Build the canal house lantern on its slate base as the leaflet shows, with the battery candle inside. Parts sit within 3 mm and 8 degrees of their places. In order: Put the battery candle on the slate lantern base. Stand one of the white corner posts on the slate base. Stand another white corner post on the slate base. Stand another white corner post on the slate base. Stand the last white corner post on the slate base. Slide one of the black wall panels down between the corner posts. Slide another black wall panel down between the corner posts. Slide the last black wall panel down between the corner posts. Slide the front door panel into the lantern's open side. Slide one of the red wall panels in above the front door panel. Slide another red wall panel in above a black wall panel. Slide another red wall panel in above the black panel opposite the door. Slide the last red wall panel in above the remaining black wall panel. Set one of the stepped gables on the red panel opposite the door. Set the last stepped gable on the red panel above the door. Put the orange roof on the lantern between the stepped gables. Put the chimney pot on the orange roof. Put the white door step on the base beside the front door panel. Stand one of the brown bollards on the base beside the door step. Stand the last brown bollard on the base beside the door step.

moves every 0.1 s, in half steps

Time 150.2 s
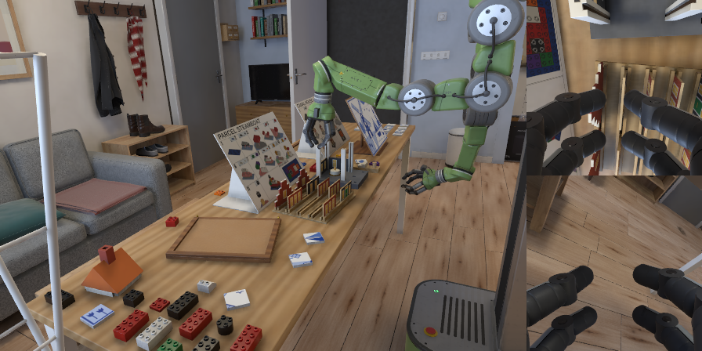C519 R657661640433542561535446576029t518477647i518522647m482522647r482478647e688566568 L542585558489599508583513446013t519514646i518486646m482486647r482514647e610542511

L480582448501504508500
Re500500502 L487578471501502506500e512548482
L493558489
L496538498
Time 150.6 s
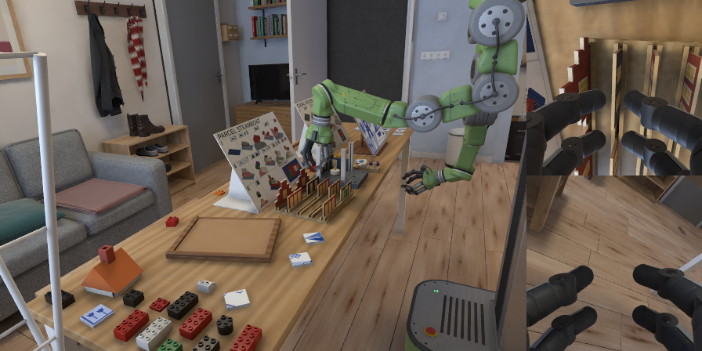C519 R657661640433542561535446576029t518477647i518522647m482522647r482478647e688566569 L538601551486599509581517444013t519514646i518486646m482486647r482514647e612552506

L498516502
hold
hold
hold
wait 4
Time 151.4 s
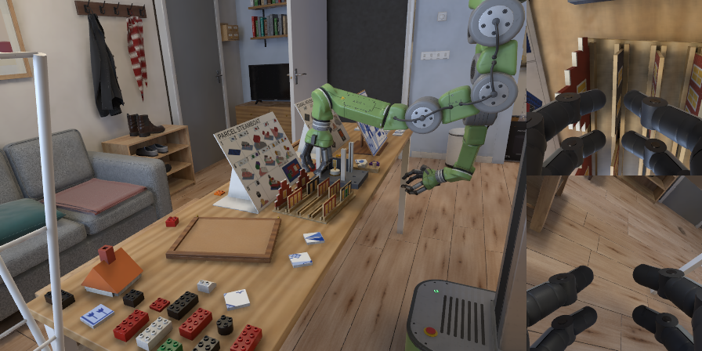C519 R657661640433542561535446576029t518477647i518522647m482522647r482478647e688566569 L538603551486599509581517444013t519514646i518486646m482486647r482514647e612552506

L500510502
L498522502
L498530500
L496530500
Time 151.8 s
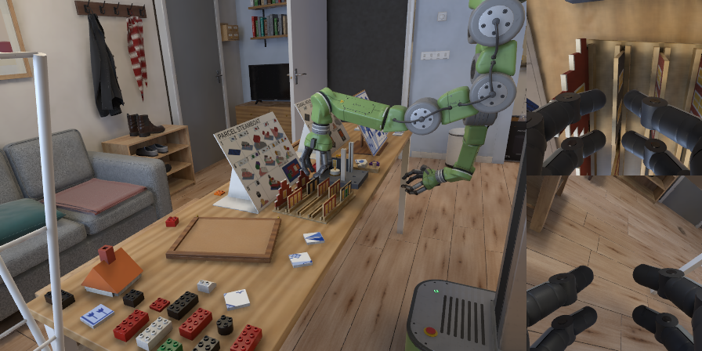C519 R657661640433542561535446576029t518477647i518522647m482522647r482478647e688566569 L537608552486599509581517444013t519514646i518486646m482486647r482514647e612554507

L496530500
L496526500t500498500i500502500m500503500r500497500
L498522502t500496500i500504500m500505500r500495500
L500516502t500496500m500505500
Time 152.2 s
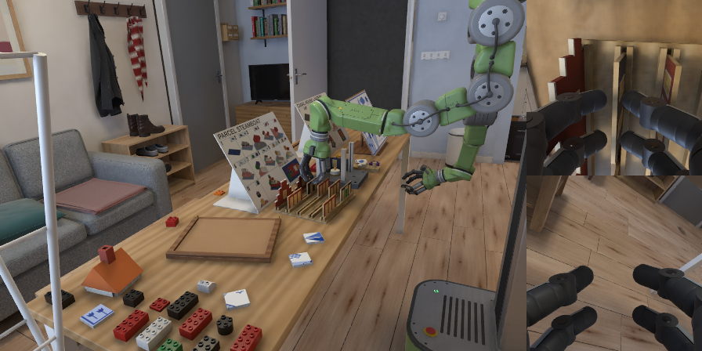C519 R657661640433542561535446576029t518477647i518522647m482522647r482478647e688566569 L536614552486599509581517444009t519513646i518487646m482488647r482512647e611555507

L500506500t500496500i500504500m500505500r500495500
Lt500496500i500504500m500505500r500495500
Lt500496500i500504500m500506500r500495500
Lt500501500i500504500m500501499r500500499
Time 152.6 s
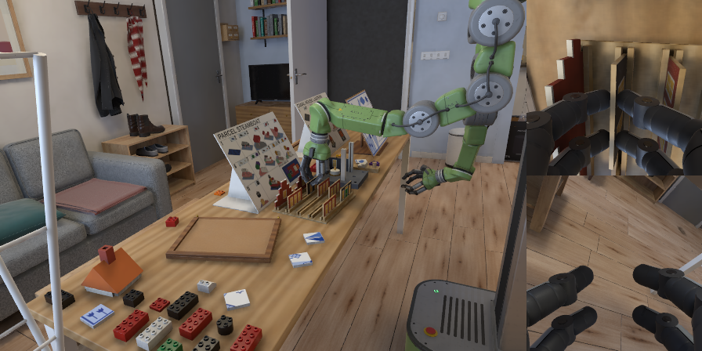C519 R657661640433542561535446576029t518477647i518522647m482522647r482478647e688566569 L536615552486599509581517444002t519509647i518490647m482491648r482509647e611555507

Lt500497498i500505498m500508496r500493497
Lt500490495i500514493m500517491r500484492
Lt500483492i500521488m500524487r500475487
Lt500483492i500521488m500524487r500475486
